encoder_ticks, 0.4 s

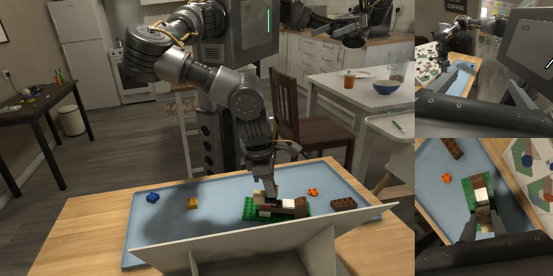R joints 82 67 -109 105 -53 -5 -84, 451 -431 106, 13 18 -98, 48 -87 -10, 31. L joints 60 33 -40 115 -67 43 -120, 376 53 438, -51 -83 -22, -84 54 -6, 110. Torso joints 836. Camera 743 -934 568, -64 62 -46, 73 68 -10
2981,2815,804,3237,1448,1990,1087,31,2733,2426,1597,3354,1291,2532,686,110,836

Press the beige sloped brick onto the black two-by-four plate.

2972,2829,805,3260,1467,1965,1085,22,2733,2426,1597,3355,1291,2532,687,110,836
